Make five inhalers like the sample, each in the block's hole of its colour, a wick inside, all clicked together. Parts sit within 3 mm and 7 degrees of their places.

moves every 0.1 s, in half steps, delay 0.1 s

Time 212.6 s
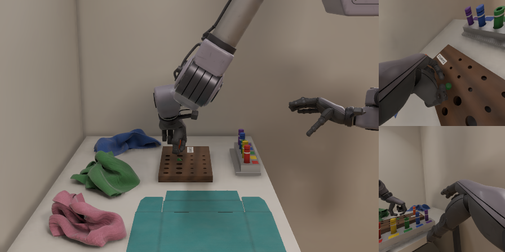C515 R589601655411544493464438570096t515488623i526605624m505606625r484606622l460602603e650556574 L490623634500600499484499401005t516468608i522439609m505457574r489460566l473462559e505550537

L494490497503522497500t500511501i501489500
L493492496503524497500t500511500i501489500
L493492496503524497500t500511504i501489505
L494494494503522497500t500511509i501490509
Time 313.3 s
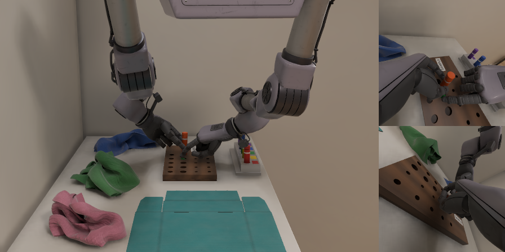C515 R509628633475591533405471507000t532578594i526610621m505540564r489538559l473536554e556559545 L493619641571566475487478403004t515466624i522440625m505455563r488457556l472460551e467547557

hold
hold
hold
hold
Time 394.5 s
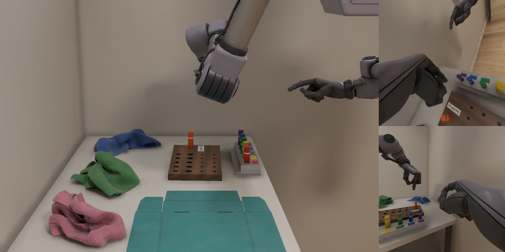C515 R592590666424563483443447563000t532578594i526610622m505540564r489538559l473536554e649552584 L525583656500600500437500423000t520459601i522436629m505456589r489462576l473464564e516554561

Lt497544513m500448527r495436538l489444538
Lt499523501m500467507r496455515l488443515
Lt500511498i501490497m500485499r498481500
Lm500491500r499490498l497484494
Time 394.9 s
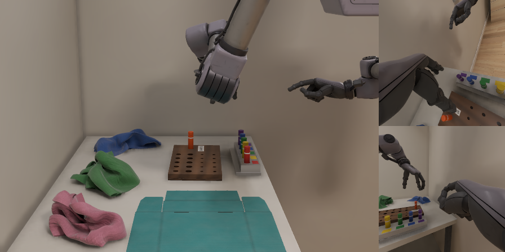C515 R592590666424563483443447563000t532578594i526610622m505540564r489538559l473536554e649552584 L526583656500600500437500423092t515508624i525401627m505401626r485402624l463409608e516554561

Lm500494500
hold
Ll500498499
hold
Ll500500501
hold
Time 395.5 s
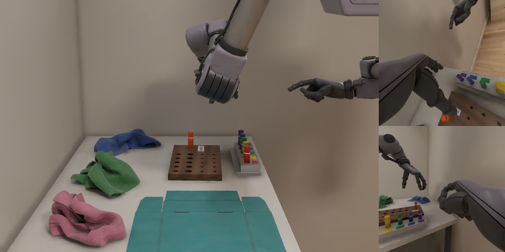C515 R592590666424563483443447563000t532578594i526610622m505540564r489538559l473536554e649552584 L526583656500600500437500423096t516512623i526397625m505394625r484394622l460398603e516554561

Ll500501500
hold
hold
Ll499497498
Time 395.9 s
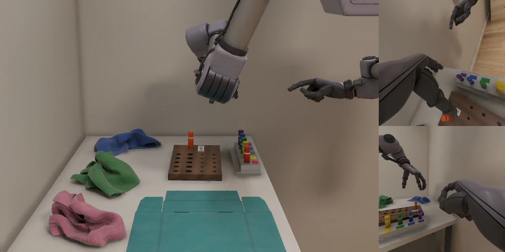C515 R592590666424563483443447563000t532578594i526610622m505540564r489538559l473536554e649552584 L526583656500600500437500423096t516512623i526397625m505394625r484394622l461401605e516554561

hold
hold
hold
hold
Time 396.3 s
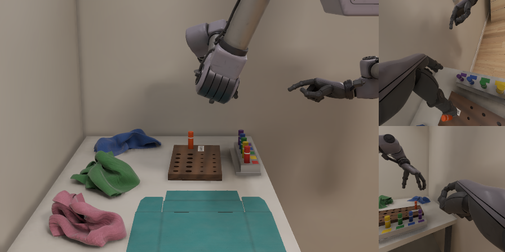C515 R592590666424563483443447563000t532578594i526610622m505540564r489538559l473536554e649552584 L526583656500600500437500423096t516512623i526397625m505394625r484394622l461402605e516554561

hold
hold
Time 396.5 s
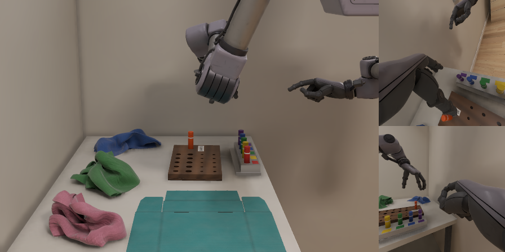C515 R592590666424563483443447563000t532578594i526610622m505540564r489538559l473536554e649552584 L526583656500600500437500423096t516512623i526397625m505394625r484394622l461401605e516554561

hold
hold
hold
hold
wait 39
done
